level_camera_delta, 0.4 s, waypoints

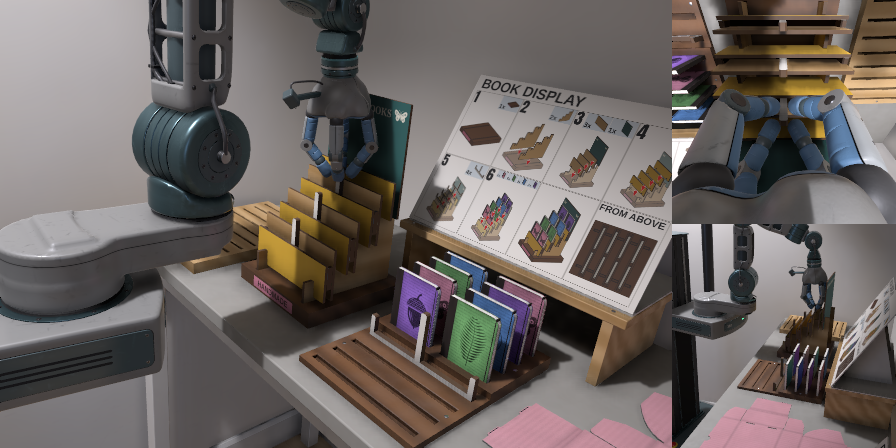R 28 268 957, 8 99 8, 11 -9 99, 21, tips 0 -20 157, 20 0 157, 0 20 157, -20 0 157. Base. Camera 492, 3 36 93, 100 -8 0

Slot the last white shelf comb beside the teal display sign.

R510470460499500501501t500500500i500500500m500500500r500500500 B500500500
